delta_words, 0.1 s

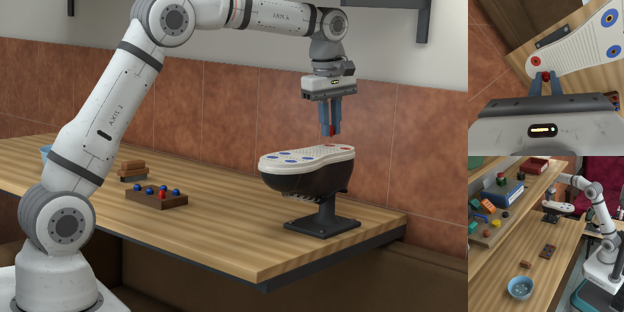R 219 263 1539, 12 99 8, -90 14 -41, 16. Base. Camera 478, 1 21 98, 100 -4 0

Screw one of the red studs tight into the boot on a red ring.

R right 26 down 8 near 14 tipnear 4 ccw 4 tipleft 6 close 15 B500500500
